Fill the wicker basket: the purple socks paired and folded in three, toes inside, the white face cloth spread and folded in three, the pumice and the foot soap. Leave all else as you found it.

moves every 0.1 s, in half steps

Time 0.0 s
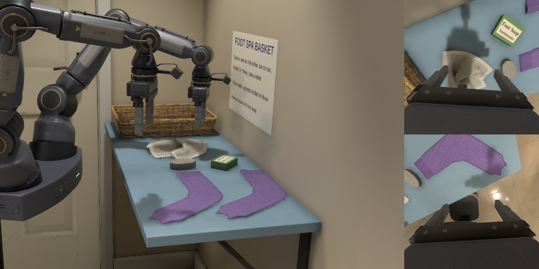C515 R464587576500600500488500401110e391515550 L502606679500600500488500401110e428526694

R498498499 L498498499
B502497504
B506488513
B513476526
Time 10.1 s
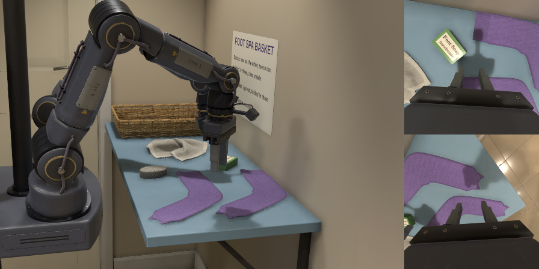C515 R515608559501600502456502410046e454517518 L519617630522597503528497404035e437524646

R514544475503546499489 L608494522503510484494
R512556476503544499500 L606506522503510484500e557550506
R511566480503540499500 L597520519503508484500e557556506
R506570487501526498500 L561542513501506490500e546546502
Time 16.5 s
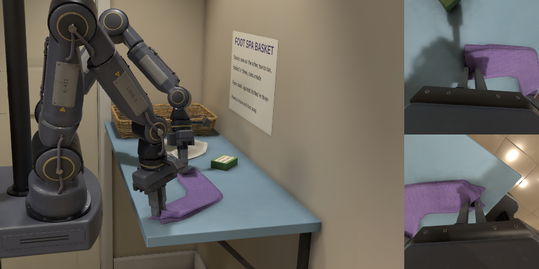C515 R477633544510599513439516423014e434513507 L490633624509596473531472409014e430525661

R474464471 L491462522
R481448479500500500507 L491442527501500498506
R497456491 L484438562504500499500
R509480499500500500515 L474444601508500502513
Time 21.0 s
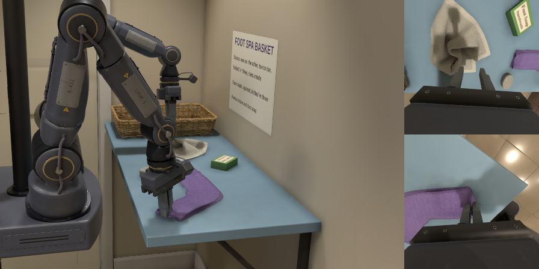C515 R482635545509599511439515422005e440513510 L477608676505599485532484407037e405518667

R520468528478490510500
R531454540468486513500
R534448545464484514500
R535444547462484513500
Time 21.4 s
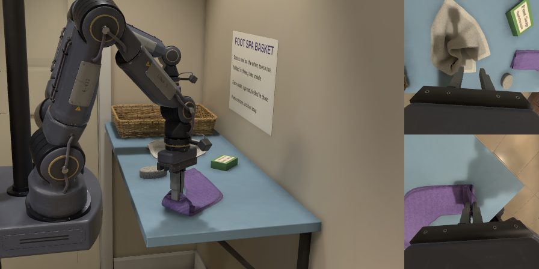C515 R489625553501599489447491416004e446514517 L477608677505599485532484407037e405518667

R535446547463484516500e557514563
R534454551461484517500e568524577
R534464557458482518500
R526484561460482519500
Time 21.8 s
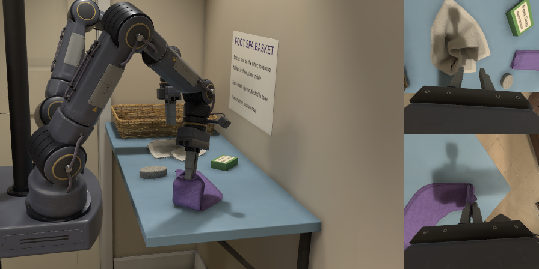C515 R496616565492592462460462417004e459518532 L477608677505599485532484407037e405518667

R520502563465482518500
R514520561467482517500
R514528559469482517500
R513534559472484516500
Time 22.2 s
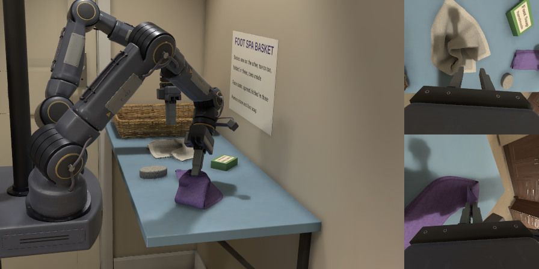C515 R500620578487580441476440424004e470529554 L477608677505599485532484407037e405518667

R511534556474486515500
R508532547479488512500
R507528536487492508520
R506528527494496504500
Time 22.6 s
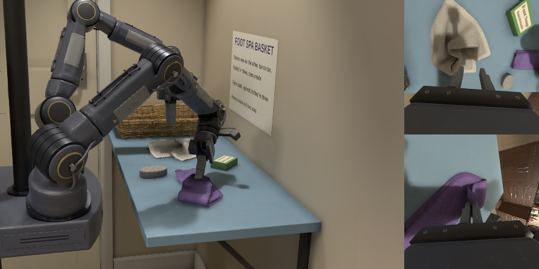C515 R502627587486570430486429431004e475543571 L477608677505599485532484407037e404518667

R503528522497498501500
R503518511
R499506502
hold
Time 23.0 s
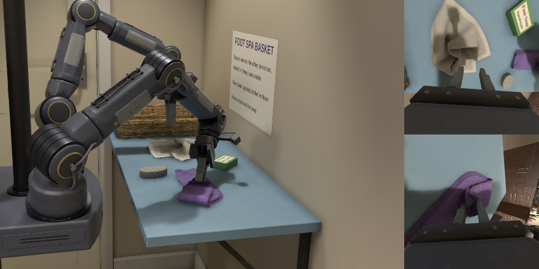C515 R502630590486569429486428432024e476547574 L477608677505599485532484407037e404518667

R499500497
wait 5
R499498496
hold
hold
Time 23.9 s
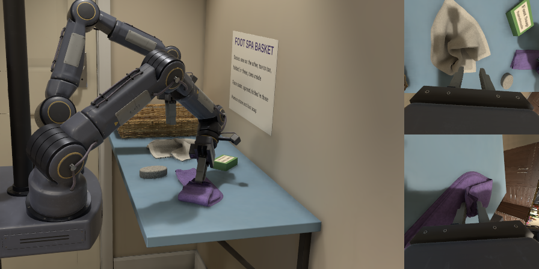C515 R502630589486570430486428432024e476547574 L477608677505599485532484407037e405518667

hold
R501484511500500500503
R502466520503502499504
R500450506513508494500
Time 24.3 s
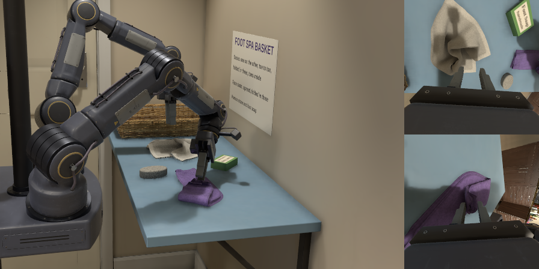C515 R503626592486571431485429431028e475547575 L477608677505599485532484407037e405518667

R494444479525514487500
R487458450540524481500
R483476429549530478500
R482486419554534475500
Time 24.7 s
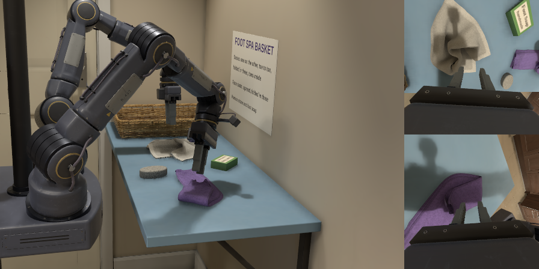C515 R500619581487589457464455418028e470530555 L477608677505599485532484407037e405518667

R483488417554532475500
R481486408554530475500 L500500494
R481482397551524479500 L503504484
R476480379538504485500 L510510463
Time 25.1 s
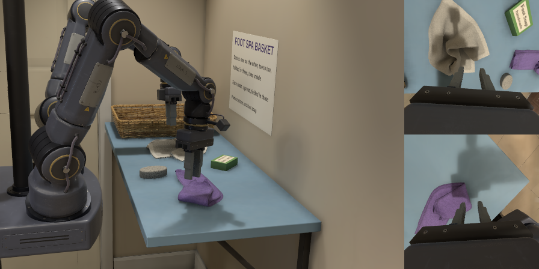C515 R497616562497600494444494418028e453516523 L478609675505599485532484407037e405518667

R475480364521484492500 L517518447
R473480355508470496500 L521524435
R472480352503464499500 L523524430
R471480350499460502500 L522524425
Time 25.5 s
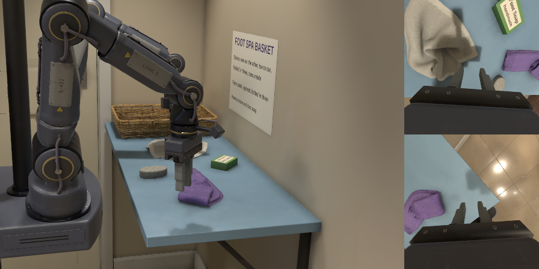C515 R491612532501600501462501407028e431513506 L482614661505599485532484406037e410518666

R471480350497460501503 L522526425
R472480352497460501500 L521526427
R471480350497458501500 L523526428
R471480348497458501500 L523526428
